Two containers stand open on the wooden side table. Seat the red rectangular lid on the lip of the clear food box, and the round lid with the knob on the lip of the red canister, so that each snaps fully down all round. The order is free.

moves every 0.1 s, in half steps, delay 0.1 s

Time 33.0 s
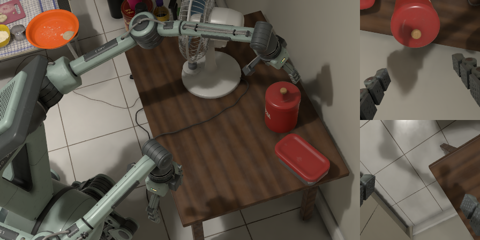C554 R461865441500600500547500588116e397822388 L546845535529591528431500572091e451808547

hold
hold
hold
hold
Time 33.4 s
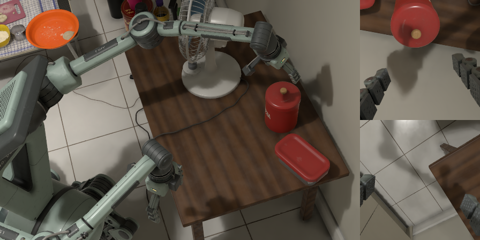C554 R461865441500600500547500588116e397822388 L546845535529591528431500572091e450808547

hold
hold
hold
hold
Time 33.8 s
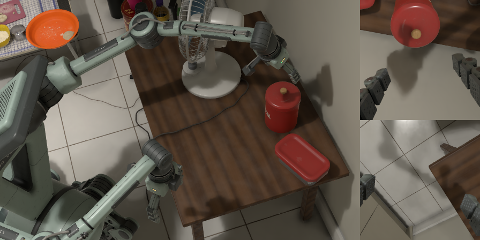C554 R461866441500600500547500588116e397822388 L546845535529591528431500572091e450808547

done
